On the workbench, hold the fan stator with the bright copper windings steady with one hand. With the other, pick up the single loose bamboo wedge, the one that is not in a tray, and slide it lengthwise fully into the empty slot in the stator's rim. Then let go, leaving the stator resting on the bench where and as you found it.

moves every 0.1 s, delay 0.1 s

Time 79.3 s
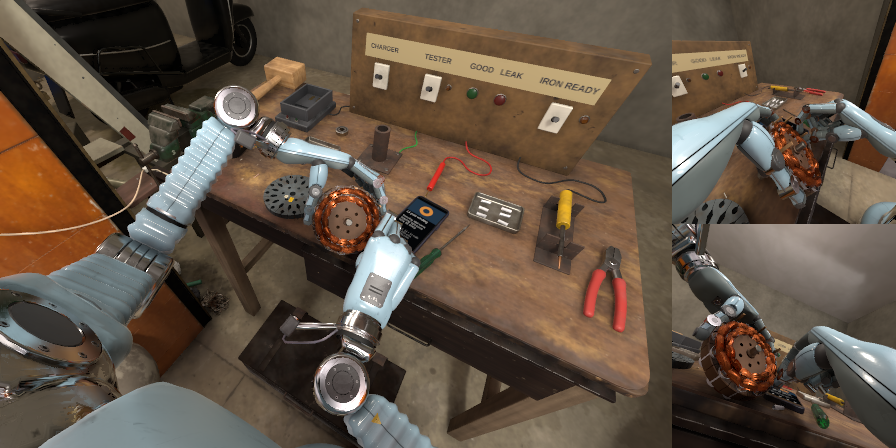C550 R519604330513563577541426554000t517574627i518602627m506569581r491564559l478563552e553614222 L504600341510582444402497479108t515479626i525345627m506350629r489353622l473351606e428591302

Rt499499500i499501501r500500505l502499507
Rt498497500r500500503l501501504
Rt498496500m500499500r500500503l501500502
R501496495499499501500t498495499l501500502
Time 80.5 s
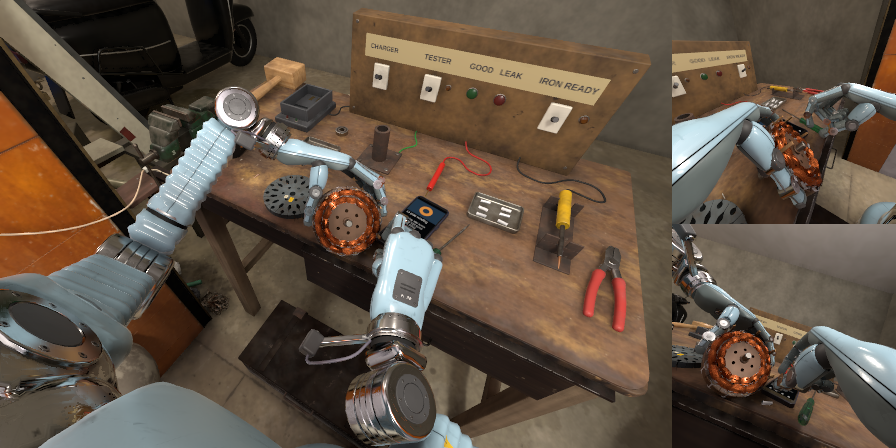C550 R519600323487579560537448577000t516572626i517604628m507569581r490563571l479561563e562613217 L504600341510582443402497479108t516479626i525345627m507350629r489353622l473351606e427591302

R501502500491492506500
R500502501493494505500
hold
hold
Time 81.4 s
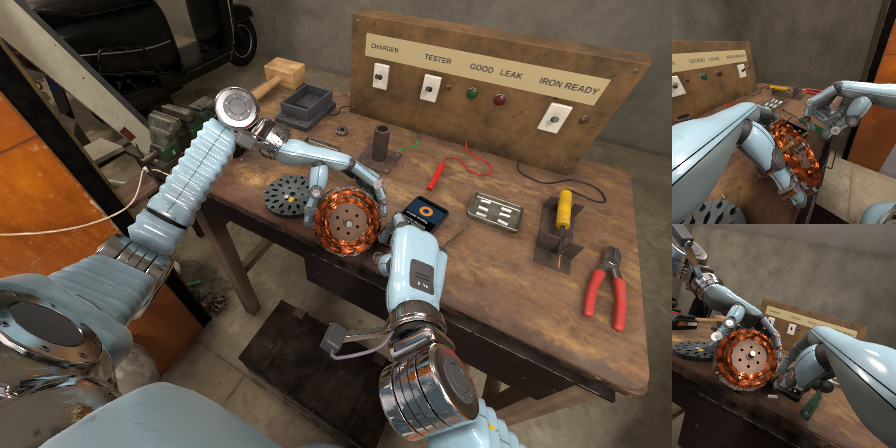C550 R519601322475584548532460586000t516572626i517604628m507569581r490563572l480560563e569610220 L504601340510582443402497479108t516479626i525345627m507350629r489353622l473351606e428591302

R500502501
R500501501
R499501503
R499500504
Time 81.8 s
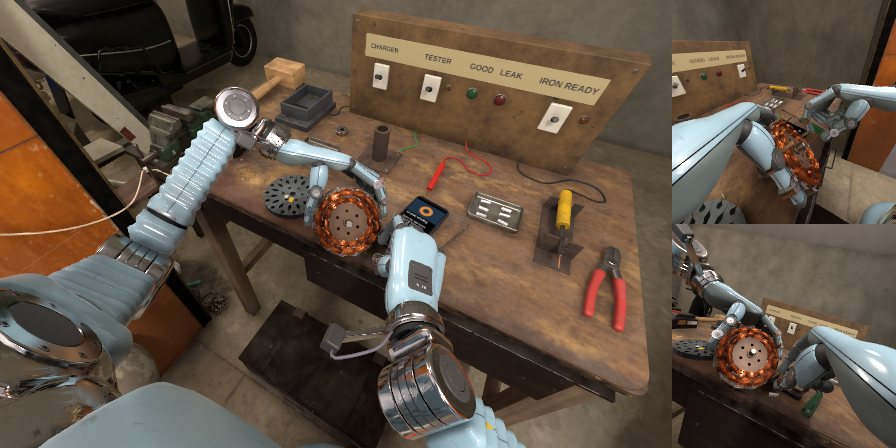C550 R519602323475584548532460586000t516572626i517604628m507569581r490563572l480560563e569610220 L504601340510582443402497479108t516479626i525345627m507350629r489353622l473351606e427591302

R499499504
R499500504i499501500
R499501504
R500502503i499502500
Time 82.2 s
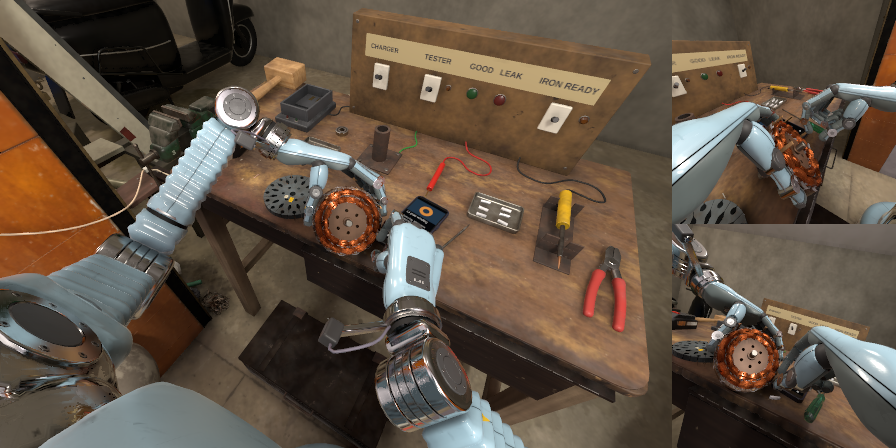C550 R518602324475584549532460586000t516572626i517603627m507569581r490563572l480560563e569610221 L504600341510582444402497479108t516479626i525345627m507350629r489353622l473351606e427591302

R500503503t500501500
R500503503
R500503503i499503501
R500503503
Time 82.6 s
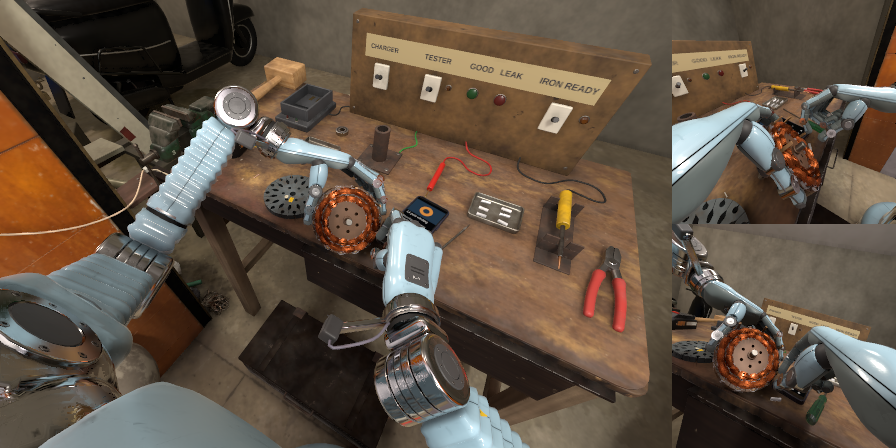C550 R518602325475584549532460586000t516572626i517603626m507569581r490563572l480560563e568610222 L504600341510582444402497478108t516479626i524345627m506350629r489353622l473351606e428591303

hold
Ri499503502
R500502501
Ri499503502 Lt499487503m501511501
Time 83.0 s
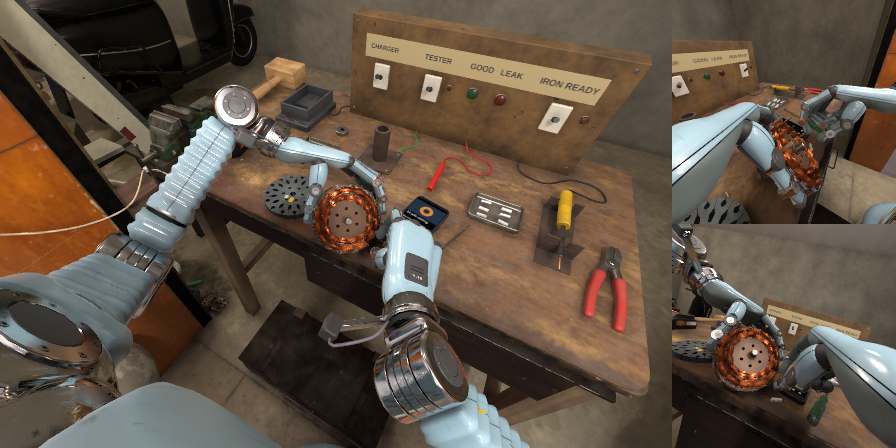C550 R518603326475584549532460586000t516573626i517604627m507569581r490563572l480560563e568610222 L504600342510582444403497478108t515479626i524345627m506350629r489353622l473351606e428591303

hold
Ri499503501
Ri499503501
R500503502
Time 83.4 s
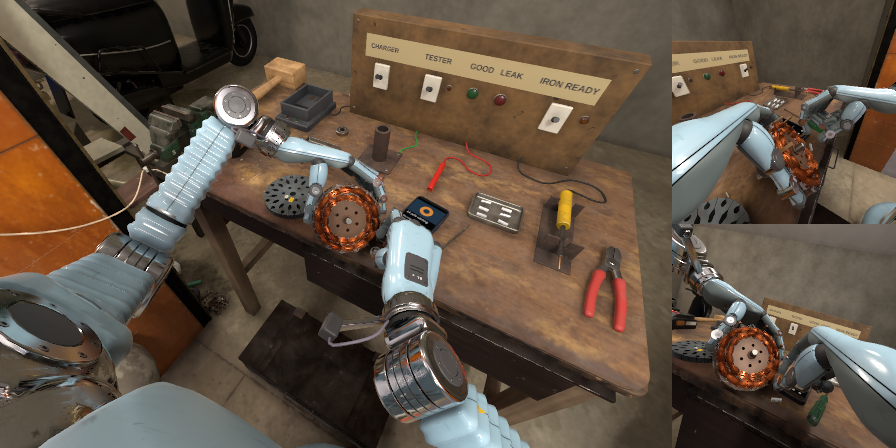C550 R518603326475584549532460586000t516573626i516604627m507569581r490563572l480560563e568610222 L504600342510582444403497478108t514479626i524345627m506350629r489353622l473351606e428591303

Ri499503501
R500503503
R500504503
R500504503
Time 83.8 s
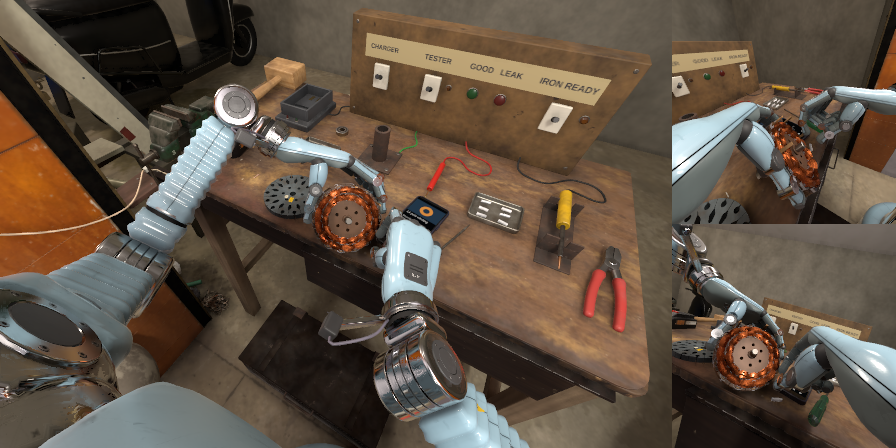C550 R518603326475584549532460586000t516573626i516604627m507569581r490563572l480560563e568610222 L504600342510582444403497478108t514479626i524345627m506350629r489353622l473351606e428591303

R500504503
R500503503
R499503503
R499503504
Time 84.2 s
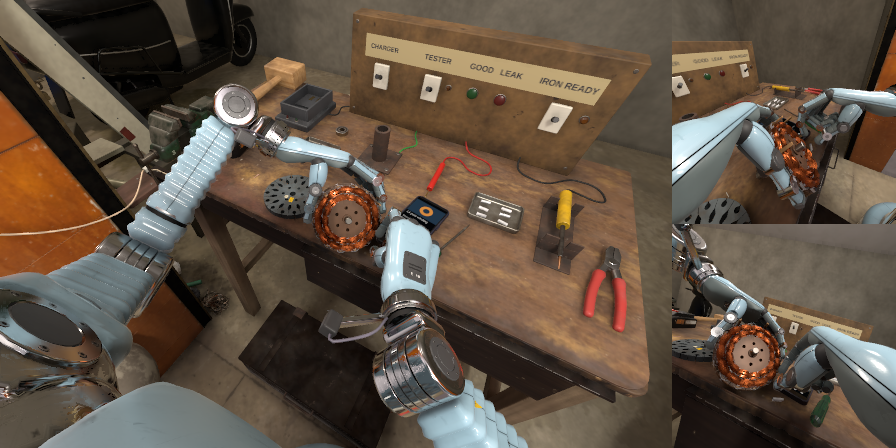C550 R518604327475584549532460586000t516573626i516604627m507569581r490563572l480560563e568610223 L504600342510582444403497478108t514479626i524345627m506350629r489353622l473351606e427591303

R499504504
hold
hold
Ri499504502
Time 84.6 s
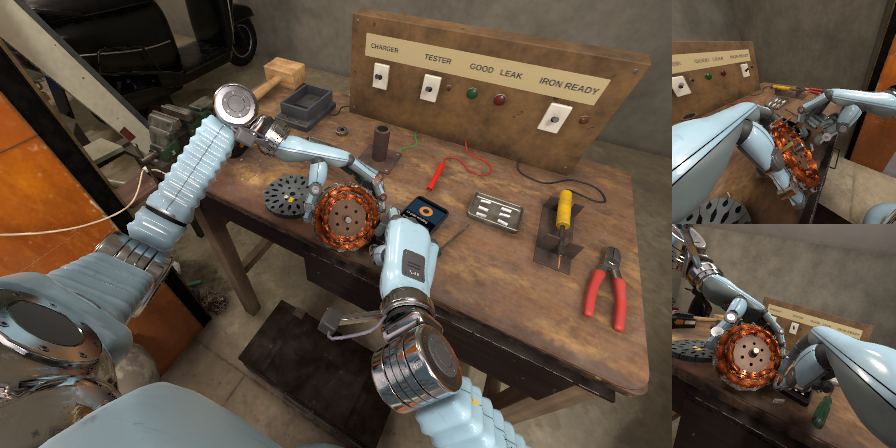C550 R518604328475584549532459585000t516573626i517604627m507569581r490563572l480560563e568610223 L504600342510582444403497477108t514479626i523345627m505350628r489353622l473351606e427590303

hold
Ri499505502
hold
R500503501
R500503498
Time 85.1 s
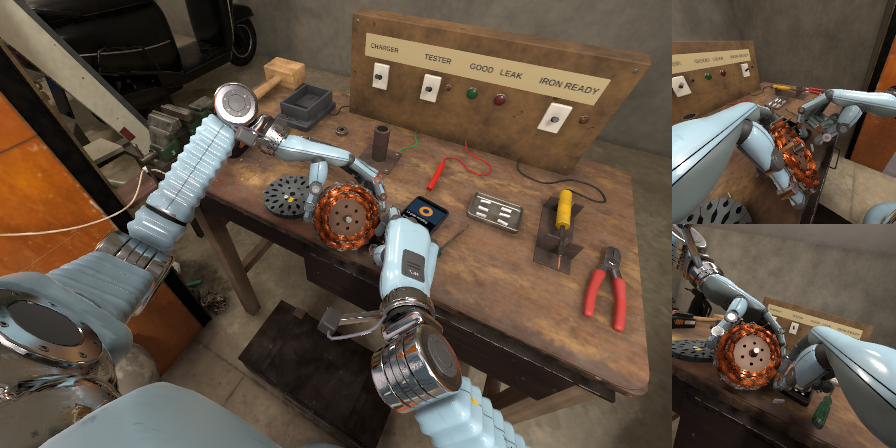C550 R518604328475584549532459585000t516573626i516604627m507569581r490563572l480560563e567610223 L504600342510582444403496477108t514479626i523345627m505350628r489353622l473351606e427590303

R500502495
R501502494
R501501493
R502498491i499501500
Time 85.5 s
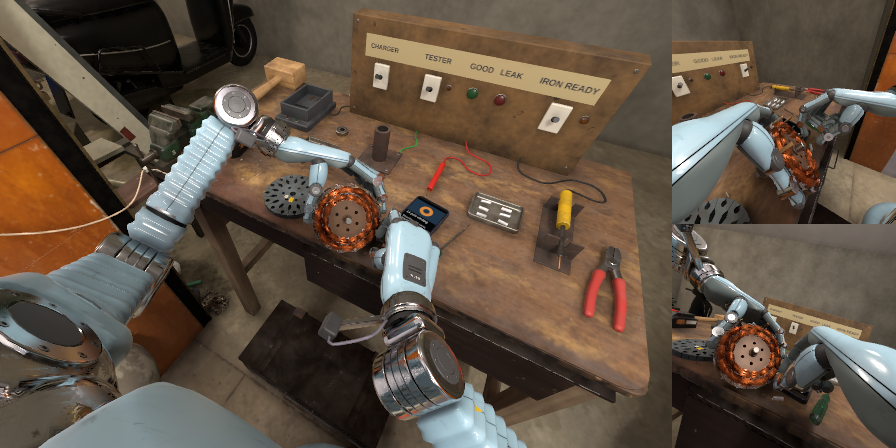C550 R518604326475584549532460586000t516573626i516607628m507569581r490563572l480560563e568610221 L504600342510582444403497478108t514479626i524345627m506350628r489353622l473351606e427591303

R503495489
R503493488i500497499
R503494489e507498496
R502496493i500497499e506498498
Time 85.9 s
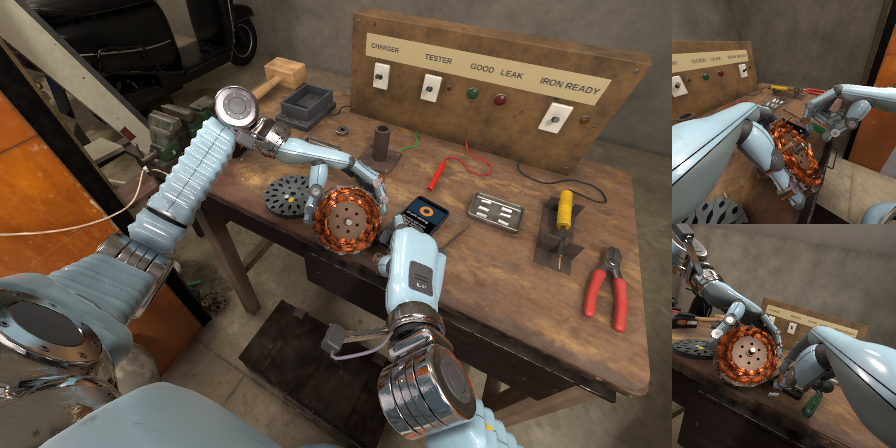C550 R519602322475584549532460586000t516572626i516608628m507569581r490563572l480560563e569610218 L504600341510582443402497479108t514479626i525345627m507350628r489353622l473351606e428591302

Ri500498499e502499499
hold
hold
R500502504i500499500 Lt502487503
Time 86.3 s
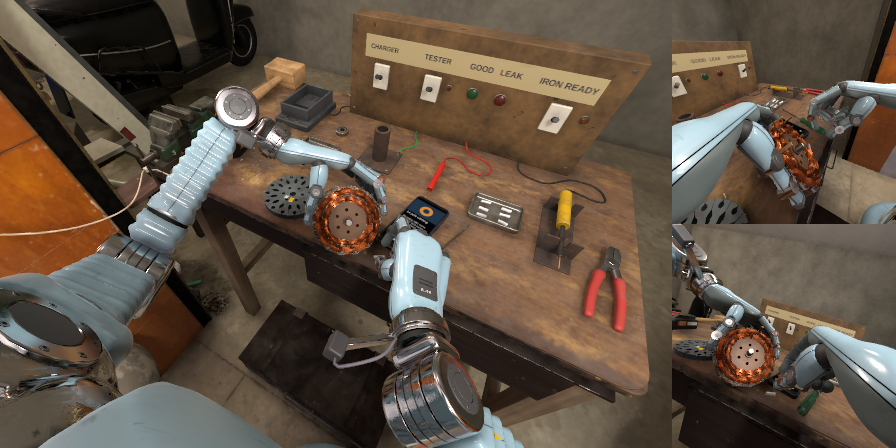C550 R519601320475584548532460586000t516573626i516606627m507569581r490563572l480560563e570610218 L504601341510582443402497479108t514479626i525345627m507350628r489353622l473351606e428591303

R499503509
R498503510
R498503509
R498503507
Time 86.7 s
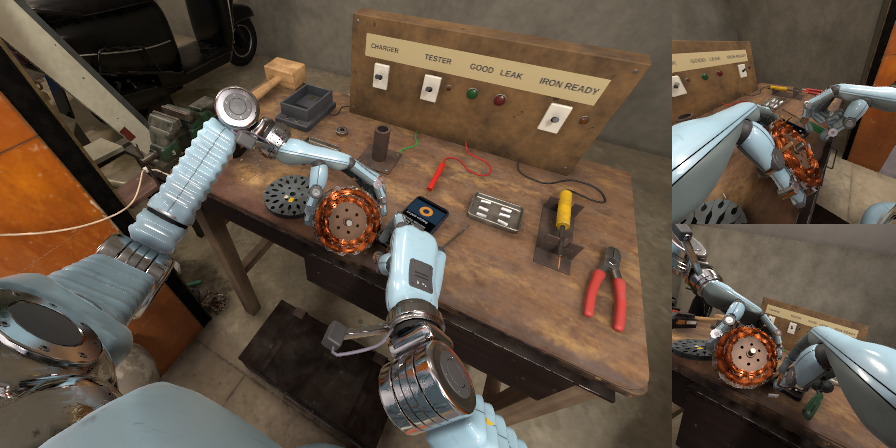C550 R519603324475584548532460586000t516573626i516606627m507569581r490563572l480560563e569610220 L504601341510582443402497479108t515479626i525345627m507350628r489353622l473351606e428591302

R499504505
R500503504 L501501498
R500502504
R499503504 L501502496
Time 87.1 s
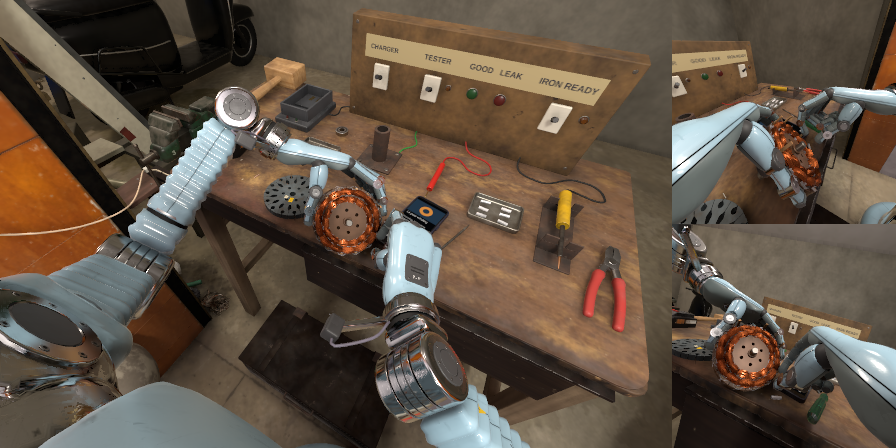C550 R519604326475584549532460586000t516573626i516604627m507569581r490563572l480560563e569610222 L504601341510582444402497479108t516479626i525345627m506350628r489353622l473351606e428591302

R499503504i500500501 L501502495
R499504504 L502503494
R499505505 L502503493
R499505505i499503502 L502504493
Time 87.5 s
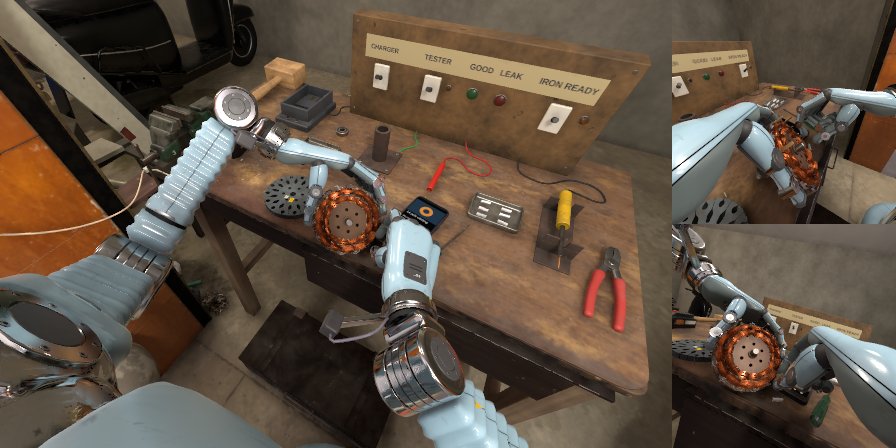C550 R518604328475584549532459585000t516573626i517601626m507569581r490563572l480560563e568610222 L504600341510582444403497477108t516479626i524345627m506350628r489353622l473351606e427591302

R499506505i498505503 L502505492
Ri498506503 Lt500483503i501516504m501508500
R500505503i498507504
Ri498507504
